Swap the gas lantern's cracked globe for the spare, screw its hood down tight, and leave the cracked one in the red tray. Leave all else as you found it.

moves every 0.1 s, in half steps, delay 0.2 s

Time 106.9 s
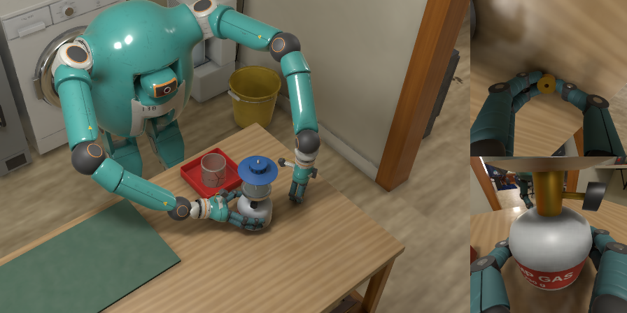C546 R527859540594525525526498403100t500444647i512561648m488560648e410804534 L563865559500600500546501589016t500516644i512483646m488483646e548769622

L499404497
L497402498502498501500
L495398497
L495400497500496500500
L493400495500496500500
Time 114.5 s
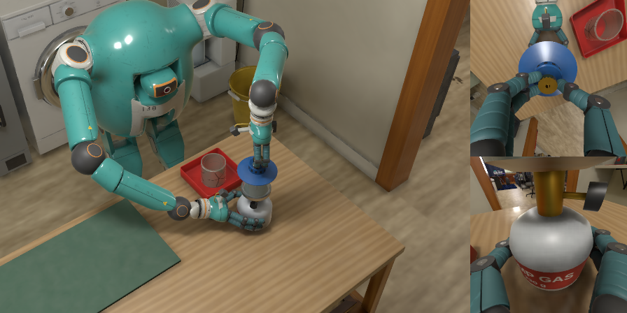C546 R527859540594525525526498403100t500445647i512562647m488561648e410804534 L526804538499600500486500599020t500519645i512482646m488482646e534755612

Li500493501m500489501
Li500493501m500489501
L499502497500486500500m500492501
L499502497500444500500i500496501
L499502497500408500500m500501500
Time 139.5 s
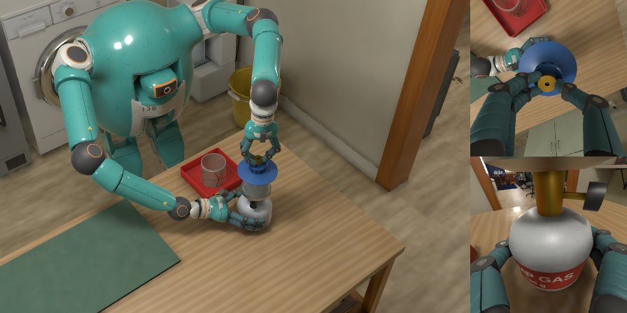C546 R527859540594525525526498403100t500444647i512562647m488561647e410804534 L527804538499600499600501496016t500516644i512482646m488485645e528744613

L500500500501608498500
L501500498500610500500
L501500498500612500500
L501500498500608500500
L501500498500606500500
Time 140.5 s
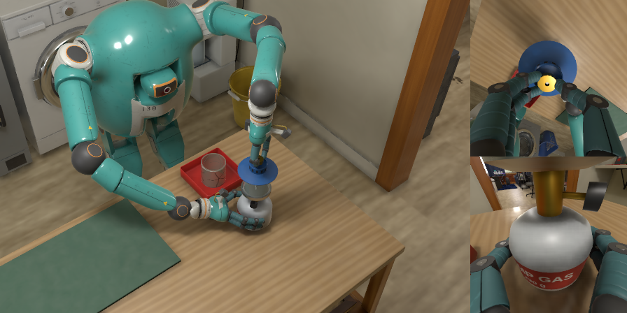C546 R527859540594525525526498403100t500444647i512562647m488561647e410804534 L526804538499600499461499408016t500516644i512482646m488485645e532750613

L503500499500558500500
L503500499500554500500
L501500498500552500500
L502500497500552500500
L502500497500552500500
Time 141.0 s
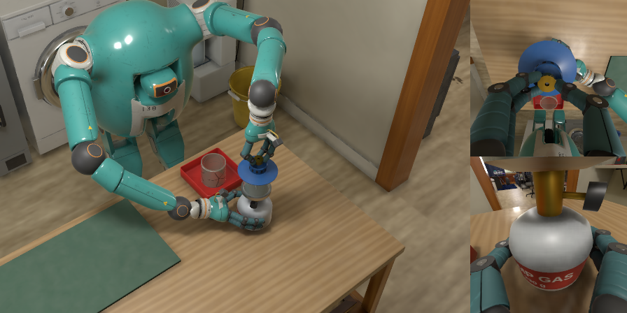C546 R527859540594525525526498403100t500444647i512562647m488561647e410804534 L526804538499600500419499441016t500516644i512482646m488485645e532751613

L501500498499552502500
L501500498499552502500i500524490m500519492
L502500497500552500500
L502500497500552500500
L501500498500552500500
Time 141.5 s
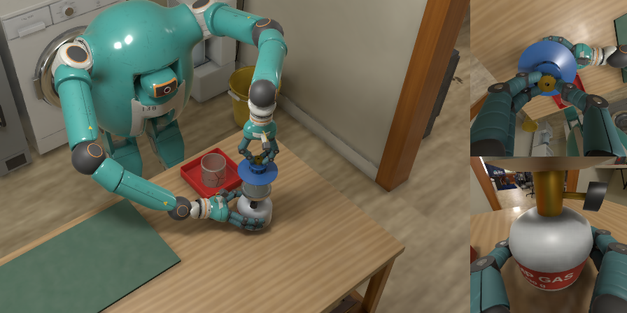C546 R527859540594525525526498403100t500444647i512562647m488561647e410804534 L526804539499600500400499491016t500516644i512482646m488485645e533753613

L501500498500552500500
L501500498499552502500
L502500497499548502500
L502500497500538500500
L499500497500526500500
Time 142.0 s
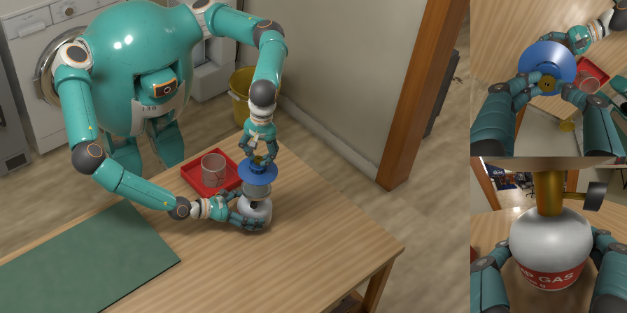C546 R527859540594525525526498403100t500444647i512562647m488561647e410804534 L526804539499600500406499534016t500516644i512482646m488485645e534754613

L499500497500518500500
L499500497500518500500e497494501
L499500497500518500500
R501500498500500500500 L501500498500492500500
hold
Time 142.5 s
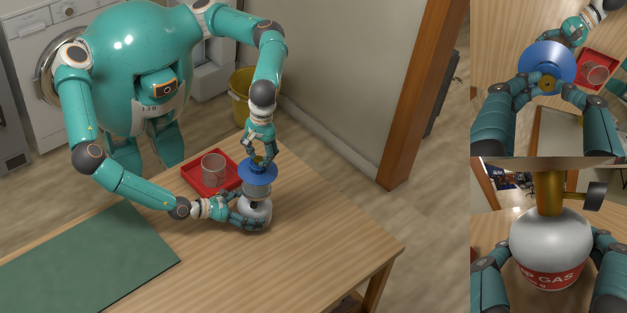C546 R527859540594525524526498403100t500444647i512562647m488561647e410805534 L526804539500600500418500557016t500516644i512482646m488486645e534754613

hold
R500502500
hold
Lt500485494i500513496m500509497
Lt500500499i500501500m500501500
Lt500501500i500499500m500499500
Lt500502500i500498500m500497500
Lt500503500i500496500m500496500
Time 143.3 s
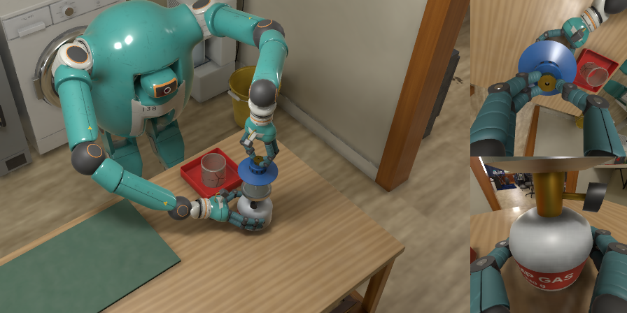C546 R527859539594525524525498403100t500444647i512562647m488561647e410804534 L527804539500600500415500553019t500518645i512481646m488485646e534753613

Lt500508500i500492500m500491500
Lt500510500i500489500m500487500
Li500494500m500491500
hold
Lt500502501
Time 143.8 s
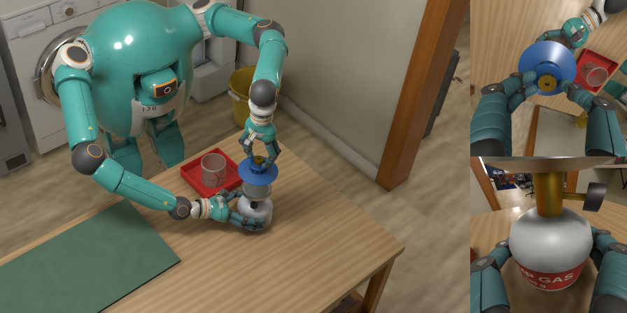C546 R527859539594525524526498403100t500444647i512562647m488561647e410804534 L526804539500600500415500553038t500527645i512472647m488474646e534753613

L500492500t500505501i500496500m500496501
L500476500
L499458502t500503500
L498448503m500498500
L494450520
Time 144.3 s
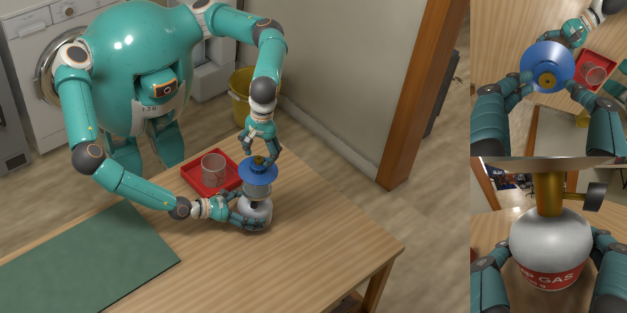C546 R527859540594525524526498403100t500444647i512562647m488561647e410804534 L526802539500600500415500553047t500533646i512469647m488469647e533753613

L485462546
L479474568
L476482581
L479486573
L484490552
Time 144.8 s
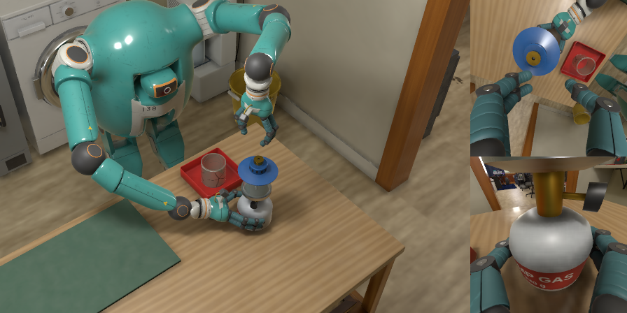C546 R527859540594525524526498403100t500444647i512562647m488561647e410804534 L523790550500600500415500553050t500534646i512467647m488467647e538745620

L489496529
hold
L499500502
hold
hold
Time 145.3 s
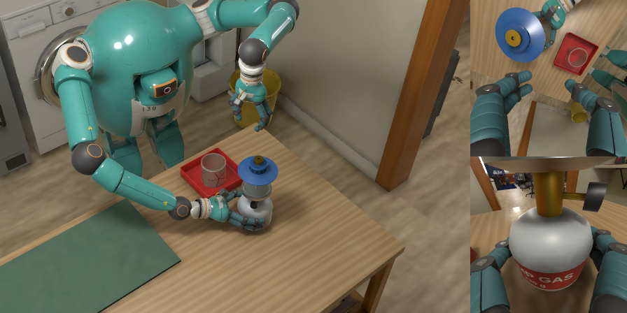C546 R527859540594525524526498403100t500444647i512562647m488561647e410804534 L520788560500600500415500553050t500534646i512467647m488467647e544743630

R498494499t500528500i500477502m500474502
R498486499
R501478498
R503474499
R502478501
R499488502
